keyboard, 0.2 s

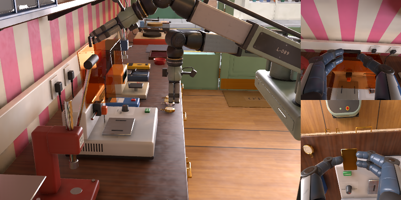R 92 458 1219, 0 100 0, -6 0 -100, 28, tips 0 -26 130, 12 19 131, -12 19 131. L -172 180 1097, -87 50 5, 6 0 100, 37, tips 0 28 145, 12 -25 146, -12 -27 147. Camera 582, 0 35 94, 100 0 0

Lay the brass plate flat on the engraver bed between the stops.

R> a17 s16 j4 x14 L> d4 z29 thumb 0 18 0 index 0 -23 -1 middle 0 -18 0
